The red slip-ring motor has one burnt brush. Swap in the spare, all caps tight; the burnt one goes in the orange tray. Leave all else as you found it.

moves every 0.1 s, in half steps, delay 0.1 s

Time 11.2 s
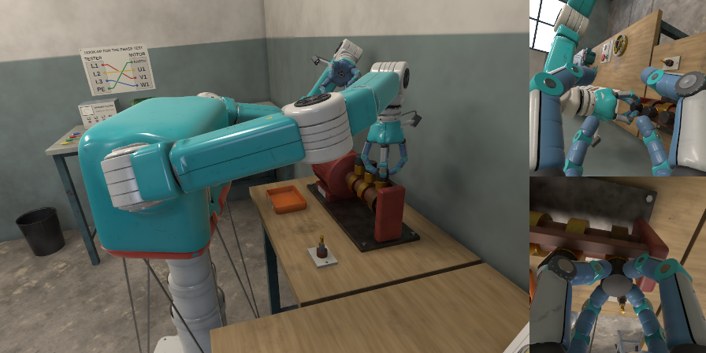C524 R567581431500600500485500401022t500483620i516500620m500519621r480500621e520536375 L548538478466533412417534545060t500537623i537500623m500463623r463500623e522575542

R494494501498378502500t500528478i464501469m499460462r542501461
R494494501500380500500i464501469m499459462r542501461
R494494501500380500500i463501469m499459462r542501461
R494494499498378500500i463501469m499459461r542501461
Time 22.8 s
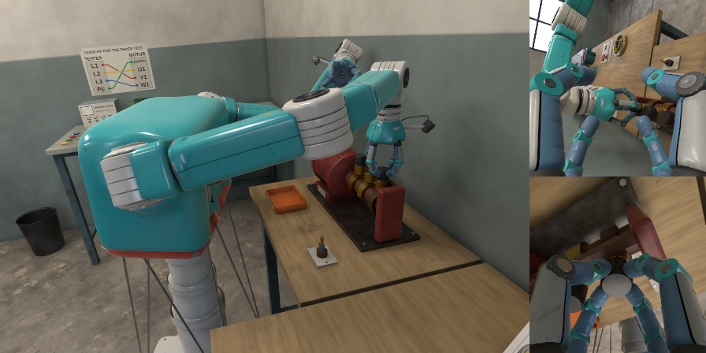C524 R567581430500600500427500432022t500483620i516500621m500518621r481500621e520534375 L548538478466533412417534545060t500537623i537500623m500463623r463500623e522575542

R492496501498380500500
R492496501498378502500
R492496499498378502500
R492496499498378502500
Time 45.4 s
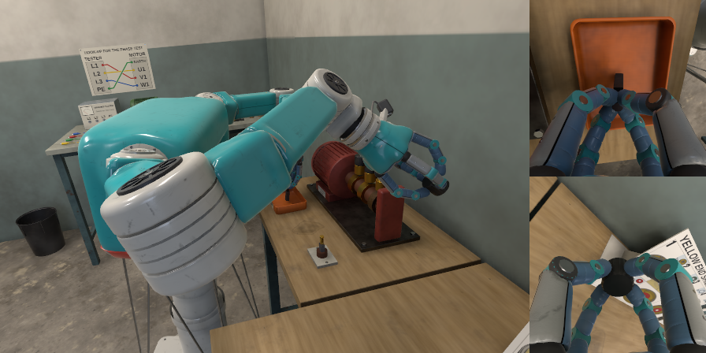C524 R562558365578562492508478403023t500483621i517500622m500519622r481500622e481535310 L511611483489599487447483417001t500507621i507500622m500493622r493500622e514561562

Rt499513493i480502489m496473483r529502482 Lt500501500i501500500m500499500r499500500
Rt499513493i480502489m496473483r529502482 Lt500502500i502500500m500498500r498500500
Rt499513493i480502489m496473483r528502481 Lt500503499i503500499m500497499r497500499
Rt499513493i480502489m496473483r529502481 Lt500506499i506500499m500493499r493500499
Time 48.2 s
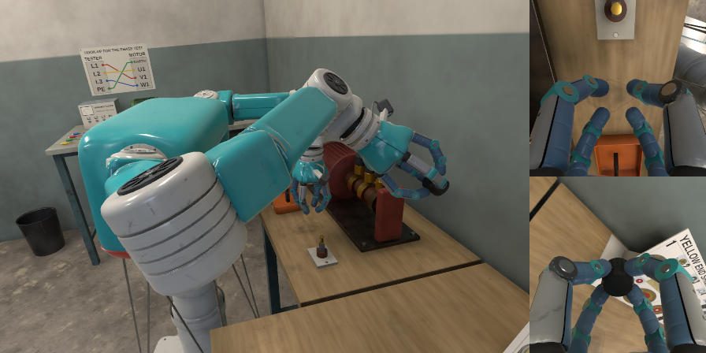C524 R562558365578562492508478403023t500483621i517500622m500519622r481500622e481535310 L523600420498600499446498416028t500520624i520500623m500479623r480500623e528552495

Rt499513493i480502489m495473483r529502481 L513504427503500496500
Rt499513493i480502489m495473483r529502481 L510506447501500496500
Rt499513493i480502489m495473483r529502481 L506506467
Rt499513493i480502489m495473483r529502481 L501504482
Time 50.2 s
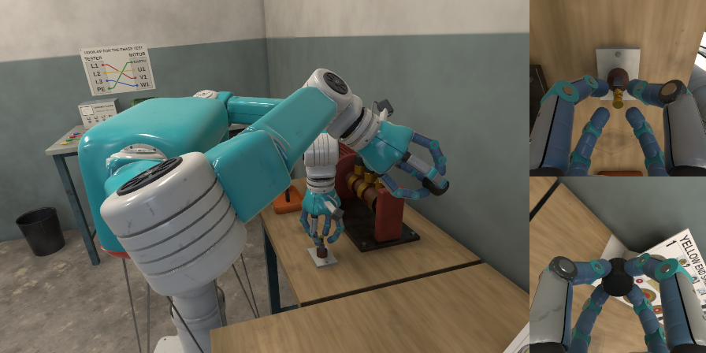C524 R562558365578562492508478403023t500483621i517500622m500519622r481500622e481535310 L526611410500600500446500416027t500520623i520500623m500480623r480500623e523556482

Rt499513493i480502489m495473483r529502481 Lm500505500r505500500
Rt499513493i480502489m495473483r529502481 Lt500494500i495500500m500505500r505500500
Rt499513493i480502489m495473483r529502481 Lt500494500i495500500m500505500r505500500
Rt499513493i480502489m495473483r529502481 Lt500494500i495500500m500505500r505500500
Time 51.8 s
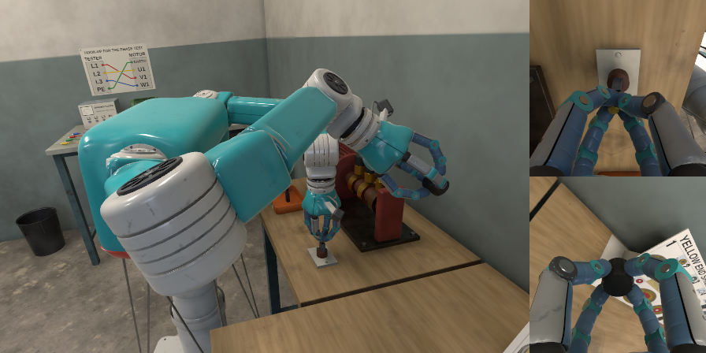C524 R562558365578562492508478403023t500483621i517500622m500519622r481500622e481535310 L526611410500600500446500416001t500503622i507500622m500489624r494500622e523556482

Rt499513493i480502489m495473483r529502481
Rt499513493i480502489m495473483r529502481
Rt499513493i480502489m495473483r529502481 L500496502
Rt499513493i480503489m495473483r529502481
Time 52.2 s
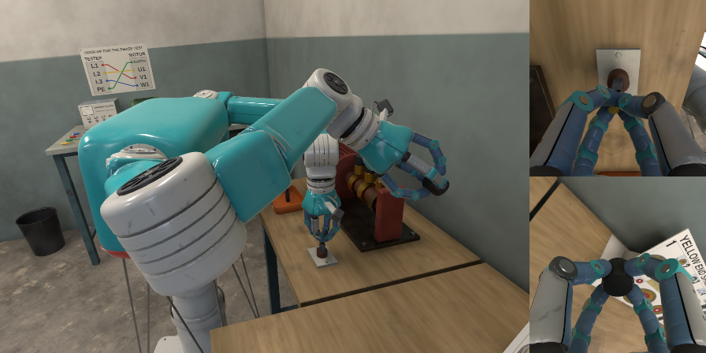C524 R562558365578562492508478403023t500483621i517500622m500519622r481500622e481535310 L526611410500600500446500416001t500503622i507500622m500489624r494500622e523556482

Rt499513493i480503489m495473483r529502481 Lt500470472i461499453m500545446r540499451
Rt499513493i480503489m495473483r529502481
Rt499513493i480503489m495473483r529502481
Rt499513493i480503489m495473483r529502481 L500494502i461499453m500545445r540499451
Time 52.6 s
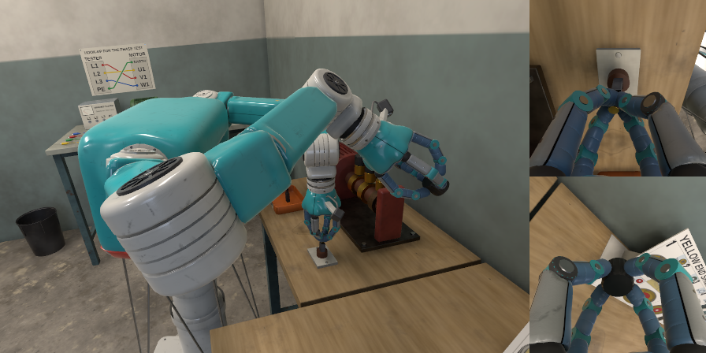C524 R562558365578562492508478403023t500483621i517500622m500519622r481500622e481535310 L526611410500600500446500416001t500504622i507500622m500489624r494500622e523556482

Rt499513493i480503489m495473483r529502481 L500490502i461499453r540499451
Rt499513493i480503489m495473483r529502481 L500484502i461499453r540499451
Rt499513493i480503489m495473483r529502481 L500472502i461498453r540498451
Rt499513493i480503489m495473483r529502481 L502454502i461498453r540498451
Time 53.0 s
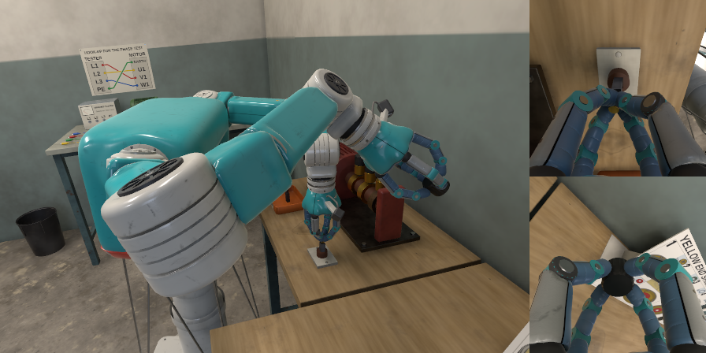C524 R562558365578562492508478403023t500483621i517500622m500519622r481500622e481535310 L526609410499600500446500416001t500504622i507500622m500489624r494500622e523555482

Rt499513493i480503489m495473483r529502481 L505438505t500469469i461500452m500545447
Rt499513493i480503489m495473483r529502481 L512434510
Rt499513493i480503489m495473483r529502481 L521420516
Rt499513493i480503489m495473483r529502481 L529410521
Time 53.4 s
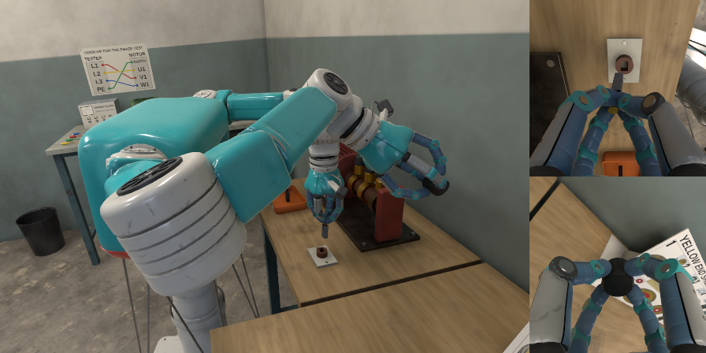C524 R562558365578562492508478403023t500483621i517500622m500519622r481500622e481535310 L530593413500600500446500416001t500503621i507500622m500488624r495500622e524547484

Rt499513493i480503489m495473483r529502481 L537410523
Rt499513493i480503489m495473483r529502481 L548414527
Rt499513493i480503489m495473483r529502481 L559426531
Rt499513493i480503489m495473483r529502481 L569436533
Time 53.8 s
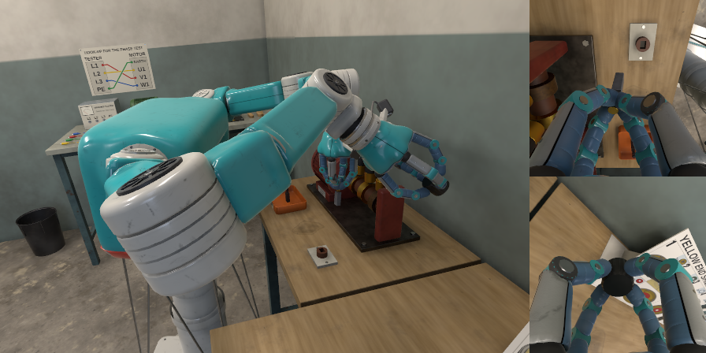C524 R562558365578562492508478403023t500483621i517500622m500519622r481500622e481535310 L540577418500600500446499416001t500503621i507500622m500489624r494500622e524537487

Rt499513493i480503489m495473483r529502481 L577448534
Rt499513493i480503489m495473483r529502481 L577460534
Rt499513493i480503489m495473483r529502481 L571474535
Rt499513493i480503489m495473483r529502481 L563484532502500498500
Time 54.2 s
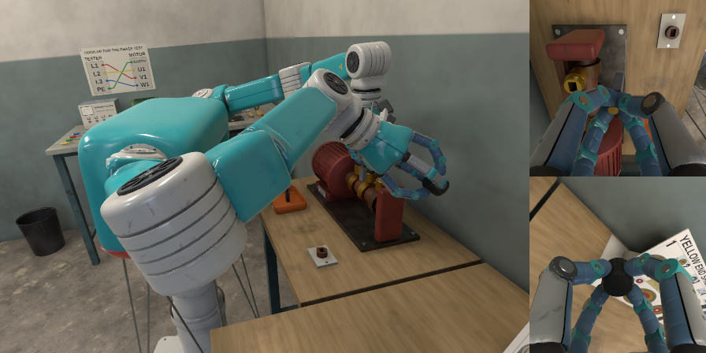C524 R562558365578562492508478403023t500483621i517500622m500519622r481500622e481535310 L556569425499600499446499416001t500503621i507500622m500489624r494500622e523533487

Rt499513493i480503489m495473483r529502481 L552494528
Rt499513493i480503489m495473483r529502481 L539500519
Rt499513493i480503489m495473483r529502481 L526500513
Rt499513493i480503489m495473483r529502481 L515498507
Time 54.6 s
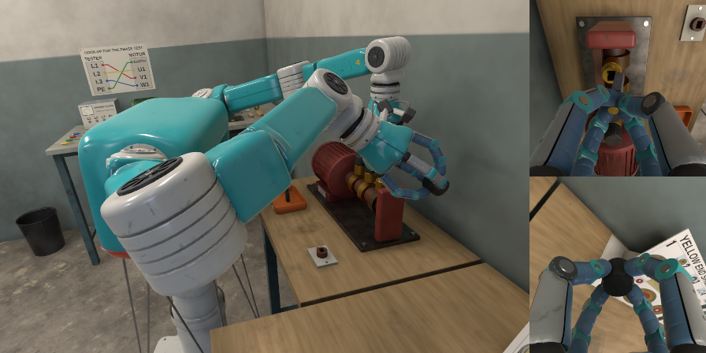C524 R562558365578562492508478403023t500483621i517500622m500519622r481500622e481535310 L566569430500600500446500416001t500503621i507500622m500489624r494500622e522533484

Rt499513493i480503489m495473483r529502481
Rt499513493i480503489m495473483r529502481
Rt499513493i480503489m495473483r529502481
Rt499513493i480503489m495473483r529502481
Rt499513493i480503489m495473483r529502481 Lt500472475i463500460m500543454r538500459
Rt499513493i480503489m495473483r529502481 Lt500477481i467499469m500539464r533499468
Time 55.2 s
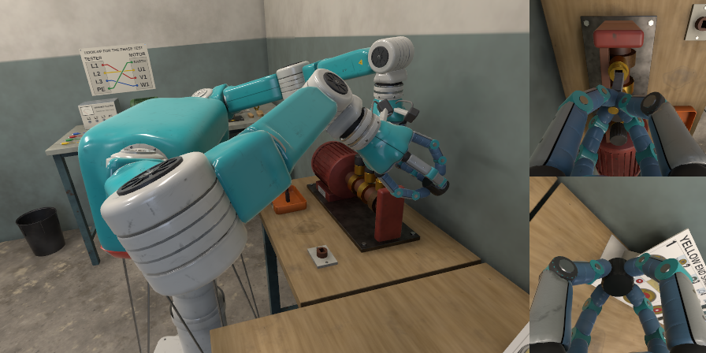C524 R562558365578562492508478403023t500483621i517500622m500519622r481500622e481535310 L566569430500600500446500416001t500503621i507500622m500489624r494500622e521533484

Rt499513493i480503489m495473483r529502481 Lt500482487i473499479m500533474r527499478e502512502
Rt499513493i480503489m495473483r529502481 Lt500485490i478499484m500529480r523499483
Rt499513493i480503489m495473483r529502481 L496500499504500499500t500488493i480499487m500526483r519499487
Rt499513493i480503489m495473483r529502481 L496502499507500495500t500489493i482499488m500524485r517499489
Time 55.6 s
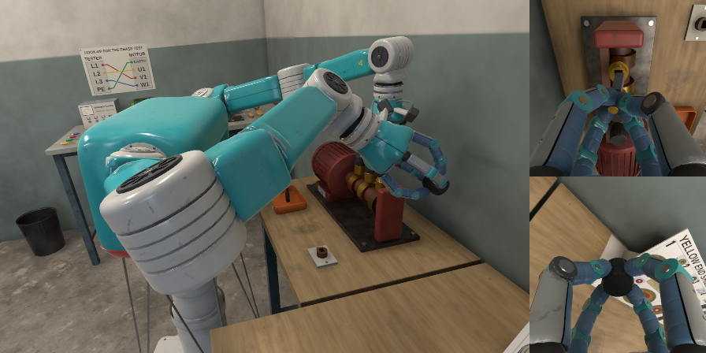C524 R562558365578562492508478403023t500483621i517500622m500519622r481500622e481534310 L566569430501600501446501416003t500504622i508500622m500488624r494500622e522534484

Rt499513493i480503489m494473483r529502481 L494502497511500494500t500489494i484499489m500523486r516499490
Rt499513493i480503489m494473483r529502481 L494502497514500492500t500490494i485499490m500521487r515499490
Rt499513493i480503489m494473483r529502481 L495502495512500492500i485499491m500520488r515499491
Rt499513493i480503489m494473483r529502481 L496502497509500494500t500490494i486499491r514499491
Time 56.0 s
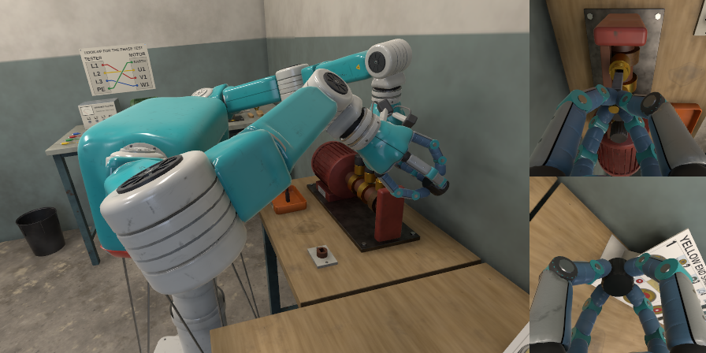C524 R562558365578562492508478403023t500483621i517500622m500519622r481500622e481534310 L566570429506599509446511416003t500505623i508500622m500488624r493500623e520534481

Rt499513493i480503489m494473483r529502481 L498500500i486499492m500519489
Rt499513493i480503489m494473483r529502481 Lt500491495i487499492
Rt499513493i480503489m494473483r529502481 Li487499492r514500492
Rt499513493i480503489m494473483r529502481 Li487499492
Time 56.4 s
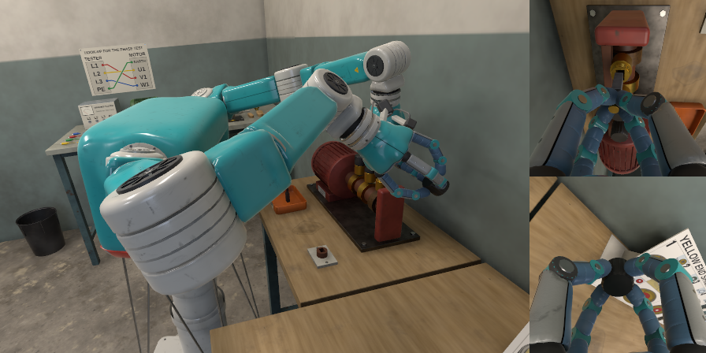C524 R562558365578562492508478403023t500483621i517500622m500519622r481500622e481534310 L566571429507599512447514417003t500505623i508500623m500488625r492500623e520534480

Rt499513493i481503489m494473483r529502481 Li487499492r513500492
Rt499513493i481503489m494473483r529502481 Li487499492
Rt499513493i480503489m494473483r529502481 L496498499i487499492
Rt499513493i480503489m494473483r529502481 Li487499492m500518490
Rt499513493i480503489m494473483r529502481 Li487499492
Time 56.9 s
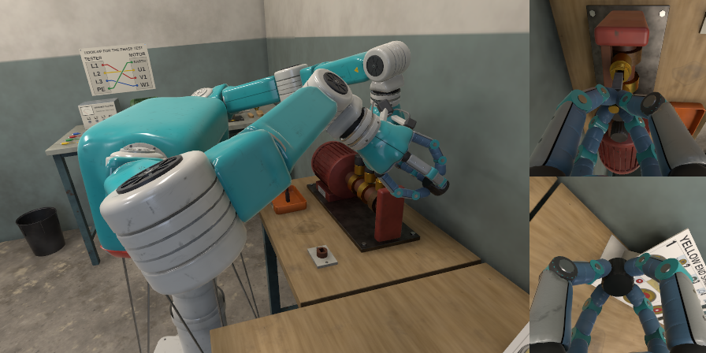C524 R562558365578562492508478403023t500483621i517500622m500519622r481500622e481534310 L566571429507599512447514417003t500505623i508500623m500488625r492500623e520534480

Rt499513493i480503489m494473483r529502481
Rt499513493i480503489m494473483r529502481
Rt499513493i480503489m494473483r529502481
Rt499513493i480503489m494473483r529502481 L498498500
Rt499513493i480503489m494473483r529502481 L498500500
Rt499513493i480503489m494473483r529502481 L498504500
Rt499513493i480503489m494473483r529502481 L498506500
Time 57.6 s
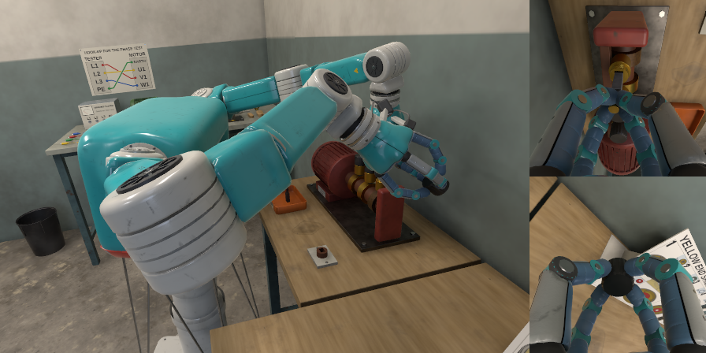C524 R562558365578562492508478403023t500483621i517500622m500519622r481500622e481534310 L566572429507599512447514417003t500505623i508500623m500488625r492500623e520534480

Rt499513493i480503489m494473483r529503481 L500506502
Rt499513493i480503489m494473483r529503481 L500506502
Rt499513493i480503489m494473483r529503481 L498508500
Rt499513493i480503489m494473483r529503481 L498508500
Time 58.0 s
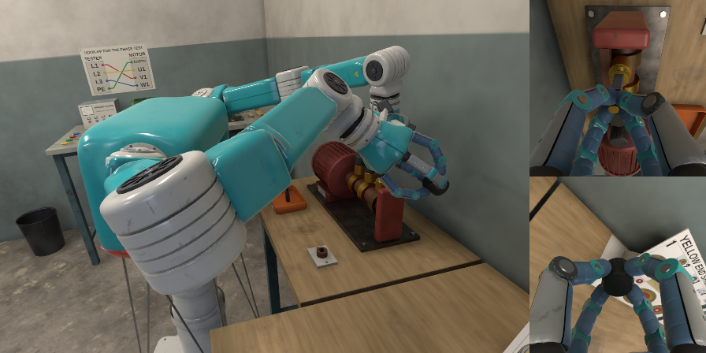C524 R562558365578562492508478403023t500483621i517500622m500519622r481500622e481534310 L566574429507599512447514417003t500505623i508500623m500488625r492500623e521535481

Rt499513493i480503489m494473483r529503481 L498508500
Rt499513493i480503489m494473483r529503481 L498508500
Rt499513493i480503489m494473483r529503481 L498510500
Rt499513493i480503489m494473483r529503481 L498508500
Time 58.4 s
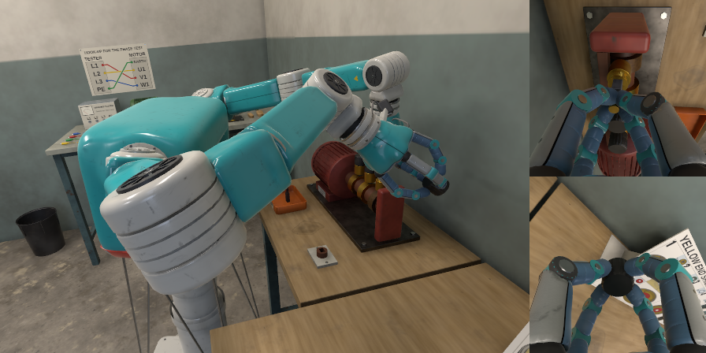C524 R562558365578562492508478403023t500483621i517500622m500519622r481500622e481534310 L566576429507599512447514417003t500505623i508500623m500488625r492500623e521537481

Rt499513493i480503489m494473483r529503481 L498508502
Rt499513493i480503489m494473483r529503481 L498508502
Rt499513493i480503489m494473483r529503481 L500510500
Rt499513493i480503489m494473483r529503481 L500510500
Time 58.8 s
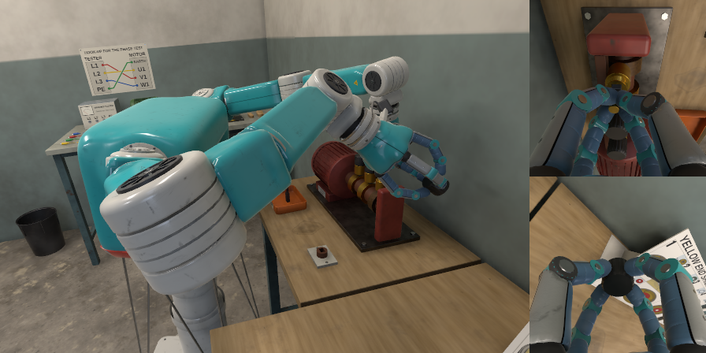C524 R562558365578562492508478403023t500483621i517500622m500519622r481500622e481534310 L566579429507599512447514416003t500505623i508500623m500488625r492500623e522538482

Rt499513493i480503489m494473483r529503481 L498508500
Rt499513493i480503489m494473483r529503481 L498506500t500492495m501519489
Rt499513493i480503489m494473483r529503481 L498504500
Rt499513493i480503489m494473483r529503481
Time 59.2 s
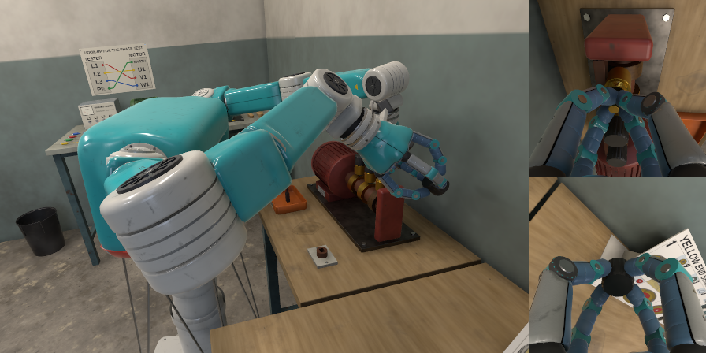C524 R562558365578562492508478403023t500483621i517500622m500519622r481500622e481534310 L566581429507599512447514417003t500505623i508500623m500488624r492500623e522539482

Rt499513493i480503489m494473483r529503481 Lt500491495m501519489
Rt499513493i480503489m494473483r529503481 Lm501519489
Rt499513493i480503489m494473483r529503481 Lm501519489
Rt499513493i480503489m494473483r529503481 Lt500495497i493500496m500510495r507500496
Rt499513493i480503489m494473483r529503481 Lt500500499i499500500m500501500r501500500
Rt499513493i480503489m494473483r529503481 Lt500502500i501500500m500499500r499500500
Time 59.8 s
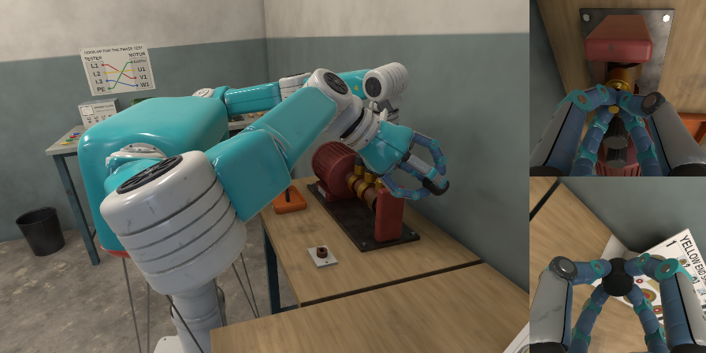C524 R562558365578562492508478403023t500483621i517500622m500519622r481500622e481534310 L566581429507599512447514417005t500506623i509500623m500487625r492500623e522539482

Rt499513493i480503489m494473483r529503481 Lt500503500i503500500m500498500r497500500
Rt499513493i480503489m494473483r529503481 Lt500504500i503500499m500497499r497500499
Rt499513493i480503489m494473483r529503481 Lt500509500i508500500m500493499r493500500
Rt499513493i480503489m494473483r529503481 Lt500512500i511500500m500492499r490500500
